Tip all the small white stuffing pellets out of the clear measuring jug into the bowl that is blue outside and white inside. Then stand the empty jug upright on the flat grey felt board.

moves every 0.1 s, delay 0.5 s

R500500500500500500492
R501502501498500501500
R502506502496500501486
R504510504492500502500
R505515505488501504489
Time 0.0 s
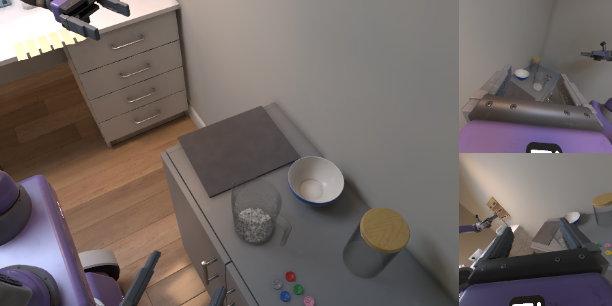C554 R487632293534507594585540466094e415579260 L436627431587507452452498412094e355586401

R506519507485502504500
R508523508483502504494
R509527509482502505500
R510529509481502504492
R511531511481502504500
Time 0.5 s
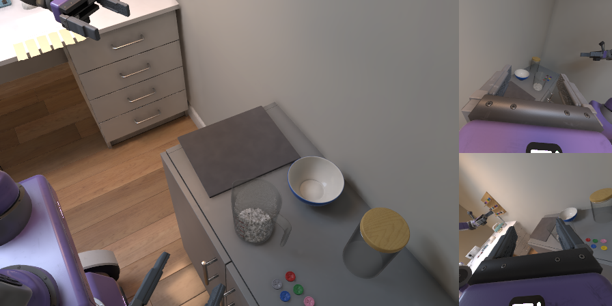C554 R489635294533516593584539463074e415579261 L436627431587507452452498412094e355586401

R513534513481502504492
R515539515481503504500
R518544517481503504494
R520546519483503503500
R522546520486503501492
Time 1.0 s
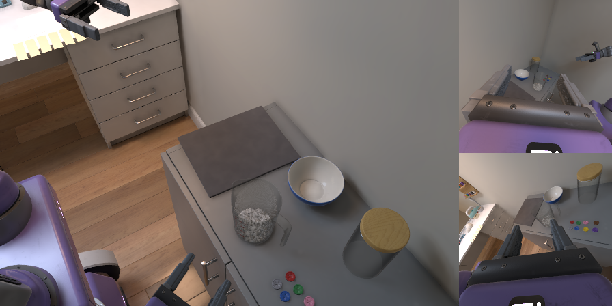C554 R493649299534547581580530449058e413578262 L436627431587507452452498412094e355586401

R523546522490503499500
R524545524494503497500
R520536520497502496500
R514523513499502496500
R510514509501502495500
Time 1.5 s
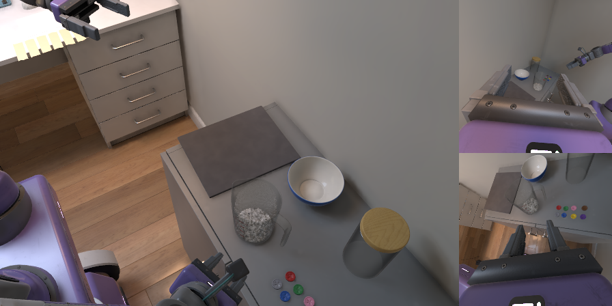C554 R502672308533573560576517437038e424580261 L436627431587507452452498412094e355586401

R506514508501501497497e518526470
R504516507500500499500e518537459
R508510507501500496500e516543457
R512505507502501494500e514542464
R514509511505502492500e518554466
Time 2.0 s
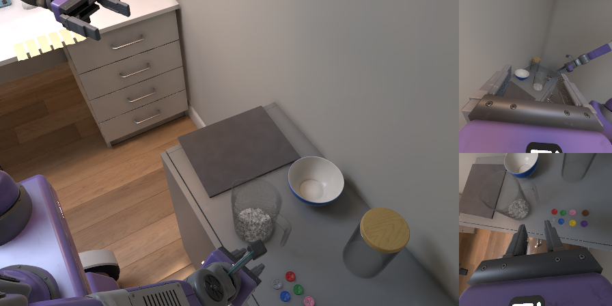C554 R512690318540575552574507434036e445590260 L437627431587507452452498412094e355586401

R516515516508502489500e522574466
R517514517510502487500
R514509514510501488500
R509505510508500490500
R505503507506500493500
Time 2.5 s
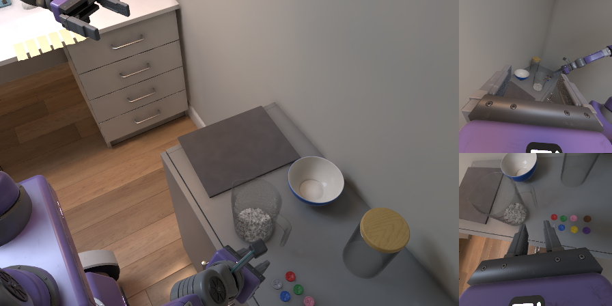C554 R516696322545571553574503433033e455609242 L436627431587507452452498412094e355586401

R503502504504500496500
R501501502
hold
hold
hold
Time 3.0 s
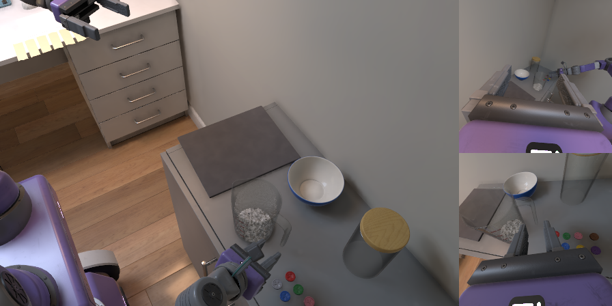C554 R523701329559552562573500431033e462644228 L436627431587507452452498412094e355586401

R504503505
R509507510
R514510516500499500500
R517510520500498500500
R517511520
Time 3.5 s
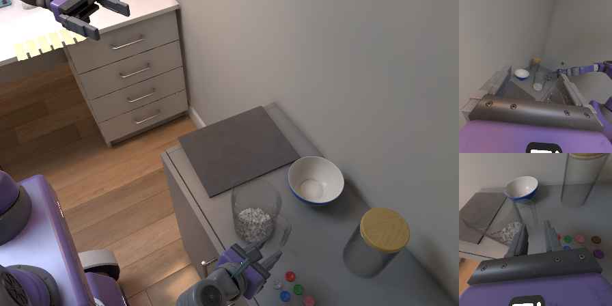C554 R524702330560549563573500431033e461651227 L436627431587507452452498412094e355586401

R514511517
R512510513
R510508511
R509506509
R507506507
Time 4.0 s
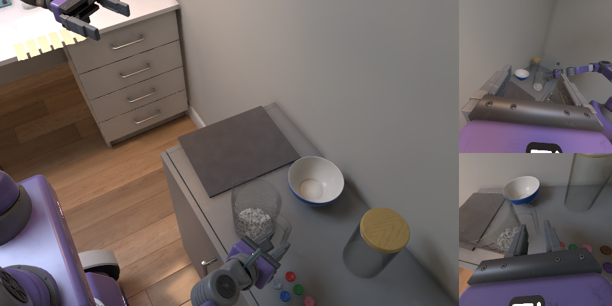C554 R530706337559549564574500433033e467654233 L437627431587507452452498412094e355586401

R503503504
R501501501
hold
R500500500500500500467
hold
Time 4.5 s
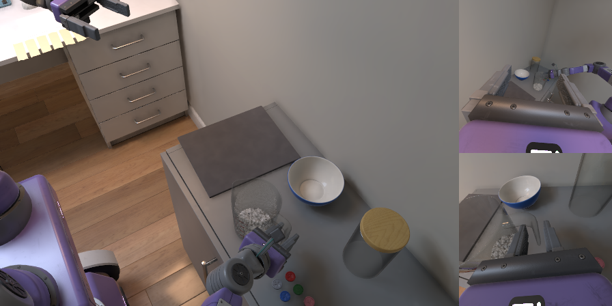C554 R536710344559549565574500433033e473659241 L436627431587507452452498412094e355586401

hold
hold
hold
hold
hold
hold
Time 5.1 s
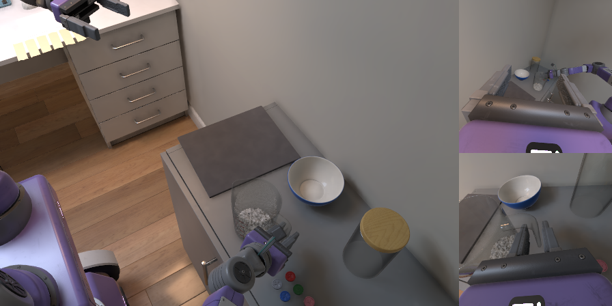C554 R537711345559549564574500433021e473659242 L436627431587507452452498412094e355586401

hold
R500492500
R500484500
R501475501
R501468501
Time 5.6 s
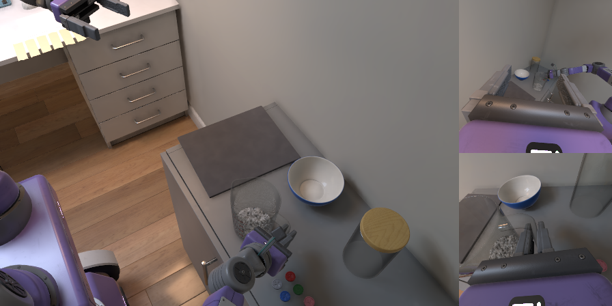C554 R537711345559549564574500433013e473659242 L436627431587507452452498412094e355586401

R503459503500500499500
R507455504498501496500
R510460506493501492500
R512469507490501489500
R514475507488501488500
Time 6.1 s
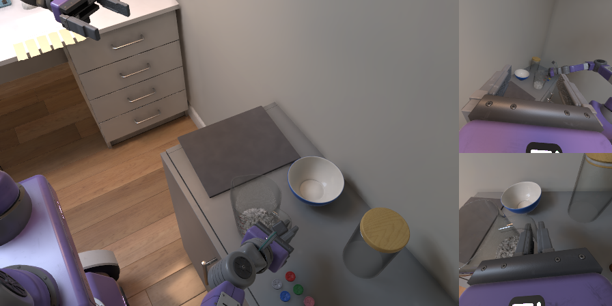C554 R537704345559549564574499433014e474654242 L437627431587507452452498412094e355586401

R515477508488500487500
R517478510488500487500
R519480511489501487500
R522482513489501488500
R523484514488500488500
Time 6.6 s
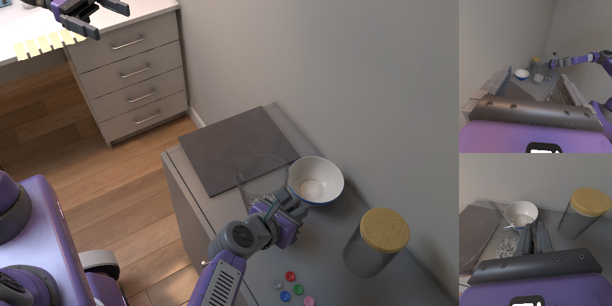C554 R542684348566548558572482433014e474634248 L436627431587507452452498412094e355586401

R524485515488500487500
R524486516488500487500
R525488517488501487500
R526489517488501488500
R525492517488500488500
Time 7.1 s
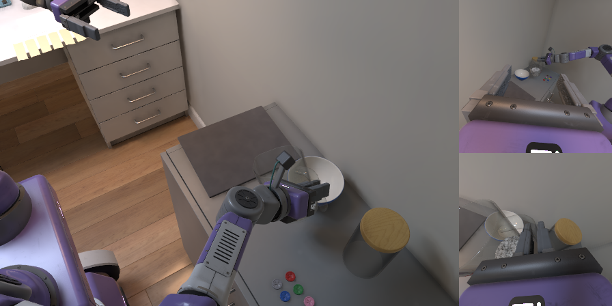C554 R552673354578542546562450440014e476626260 L437627431587507452452498412094e355586401

R524493516488500488500e507513527
R522495514490501490500
R520497513492500493500
R515498511495500495500
R511499508
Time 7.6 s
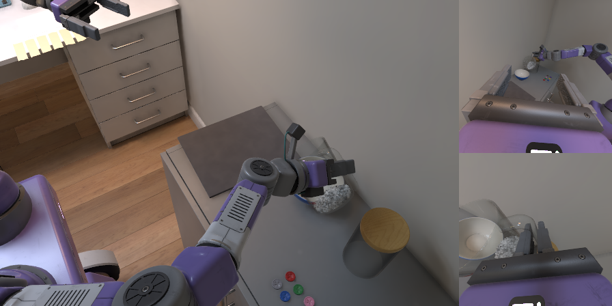C554 R566667363588531537546424454014e480626277 L437627431587507452452498412094e355586401

R506500504
hold
hold
hold
hold
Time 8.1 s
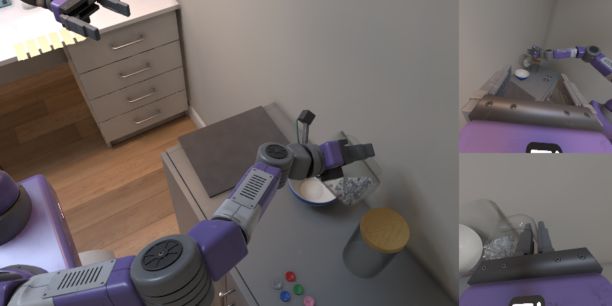C554 R576664370592523532534412466014e482632290 L437627431587507452452498412094e355586401

R500500500499500499500
hold
hold
hold
hold
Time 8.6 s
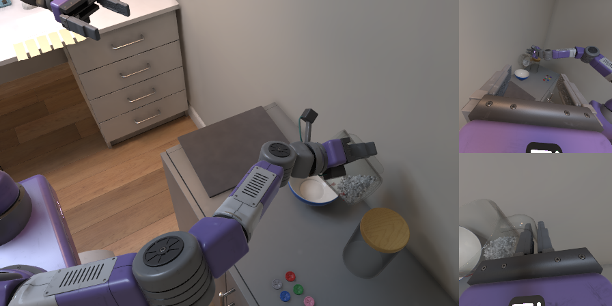C554 R577665371592523532534412466013e482633292 L437627431587507452452498412094e355586401

hold
R499500501498500498500
R498502503496500496500
R495504505494500493500
R494505506491500491500
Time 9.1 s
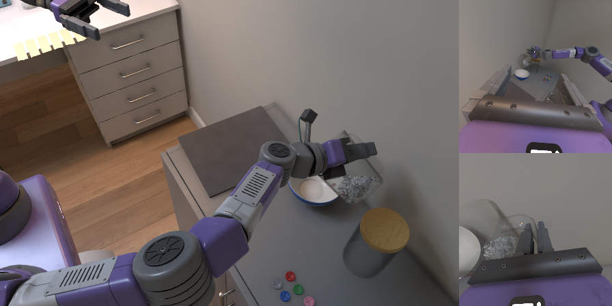C554 R577665371592523532533412467013e482633292 L437627431587507452452498412094e355586401

R492505508489500489500
R491503509488500488500
R490503510488500488500
R490502510488500488500
R491501508490500490500
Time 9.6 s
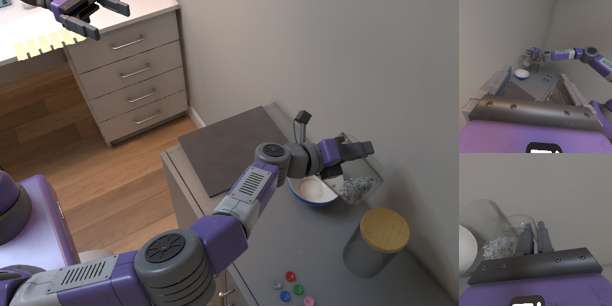C554 R576666372594518531526407474013e483634293 L437627431587507452452498412094e355586401

R494499506491500491500
R495499505492500492500
R495498505493500493500
R495498505494500494500
R496497504495500495500
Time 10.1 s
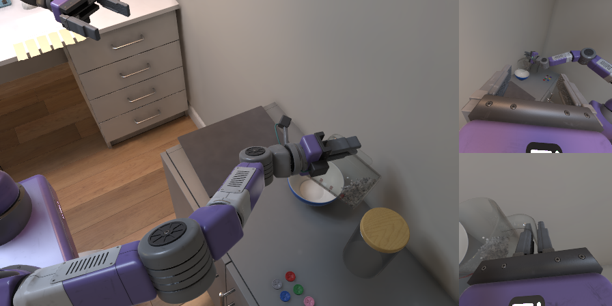C554 R571668377596503528505400495013e482636299 L437627431587507452452498412094e355586401

R496498503495500495500
R496498504495500494500
R495500505495500495500
R495500505495500495500
R495500505495500495500
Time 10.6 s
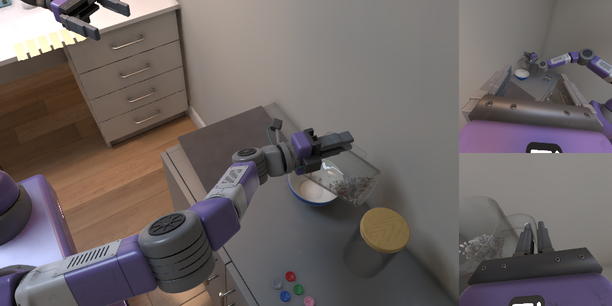C554 R568667380596495528492401508013e482637303 L437627431587507452452498412094e355586401

R495499505495500495500
R495499505495500495500
R494499505495500495500
R494500505495500495500
R494500506495500495500
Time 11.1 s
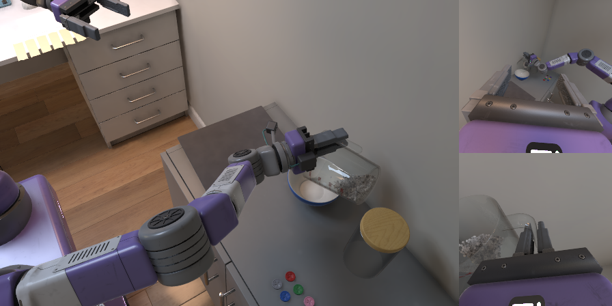C554 R566667382595488529483403517014e481638306 L437627431587507452452498412094e355586401

R494500507495500495500
R493500508495500495500
R492501508495500495500
R492501508495500495500
R492501508496500495500
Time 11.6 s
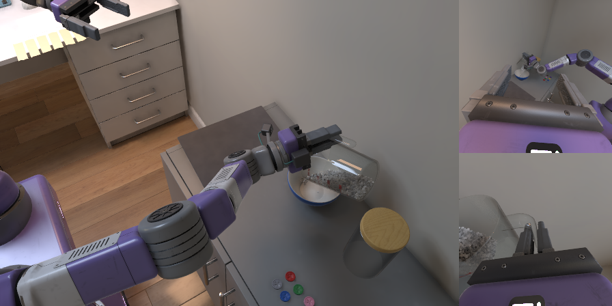C554 R563667385594483530474407525014e481639308 L437627431587507452452498412094e355586401

R493501507496500496500
R496501504497500497500
hold
hold
hold
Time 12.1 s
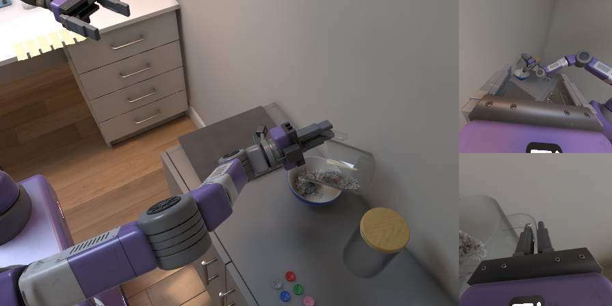C554 R559668389592477532466412534013e480640312 L437627431587507452452498412094e355586401

hold
hold
hold
hold
R504497495501500501500
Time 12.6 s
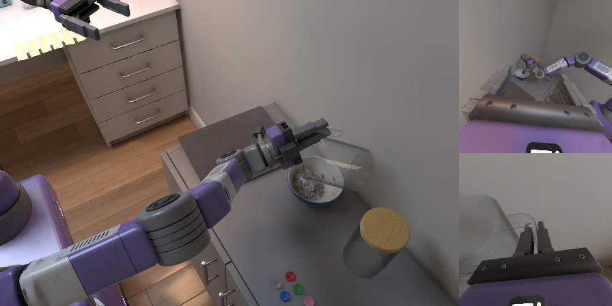C554 R557668390591475533463414536013e479641314 L437627431587507452452498412094e355586401

R508494490503500503500
R509492489506500506500
R507492491508500508500
R503493495510500510500
R501494496512500512500
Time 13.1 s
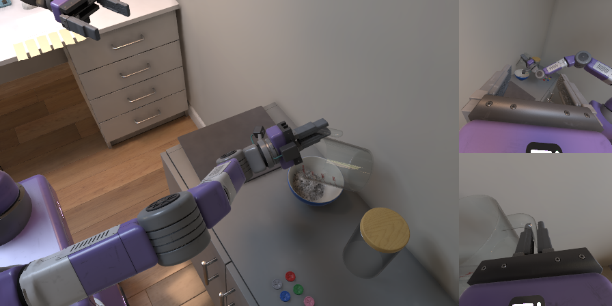C554 R558668390591475533463414536013e479641314 L437627431587507452452498412094e355586401

R498493498514500513500
R496493500513500513500
R493494503513500513500
R491495504513500513500e500494493
R489496506513500513500e500496494
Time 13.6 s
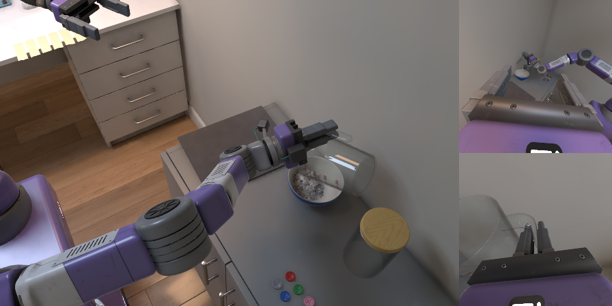C554 R561664386594484530477405523013e480637309 L437627431587507452452498412094e355586401

R488497507513500513500
R487497508514500513500
R486498509514500513500
R485500510513500513500
R484501510513500513500
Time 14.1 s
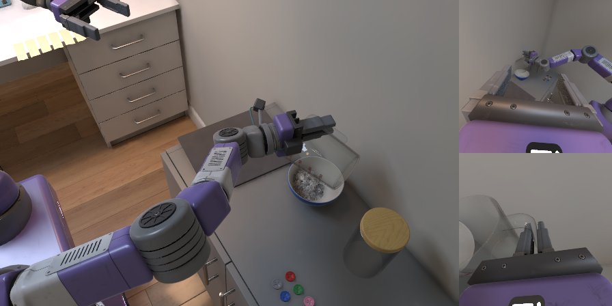C554 R558661387596501528502400498013e480632305 L436627431587507452452497412094e355586401

R484503510513500513500
R484504511514500513500
R483506511514500513500
R483507511513500514500
R484508511513500514500
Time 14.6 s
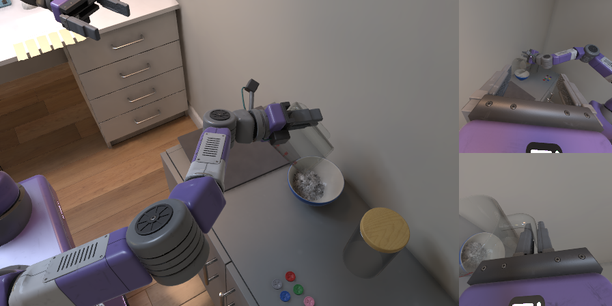C554 R550661391593518531527407474013e479630303 L437627431587507452452498412094e355586401

R485509511514500513500
R485512510514500513500
R486514510513500514500e505514496
R487515510513499514500
R488516509514499513500
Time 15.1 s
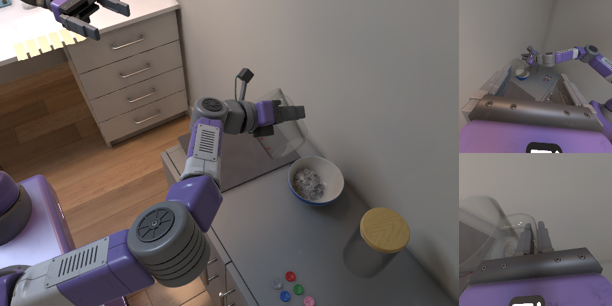C554 R541664397587533537548426453013e480630303 L437627431587507452452498412094e355586401

R488518508514500513500
R489519508513500514500
R490521507513500514500
R491523506514500513500
R492530506513500512500
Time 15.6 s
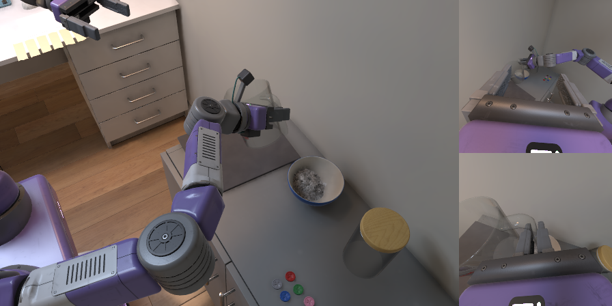C554 R534671403577543547564454438013e482636301 L436627431587507452452498412094e355586401

R493537505511500511500
R494542504507500507500e501536498
R496542502e499533500 Le500501500
R498536501e498526501
R499524501
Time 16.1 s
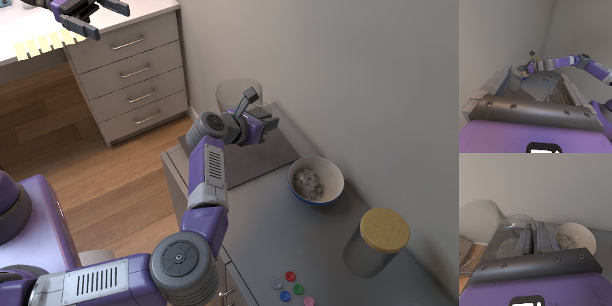C554 R528683406566548558571488430013e484647298 L436627431587507452452498412094e355586401

R499520500
R500513499
R500510499
R500508500
R500505500500500500500
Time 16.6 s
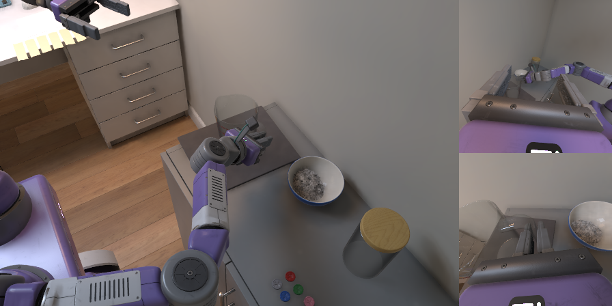C554 R526703408562548562571499430013e485663298 L437627431587507452452498412094e355586401

hold
R500501500
hold
R500500500500500500500
hold
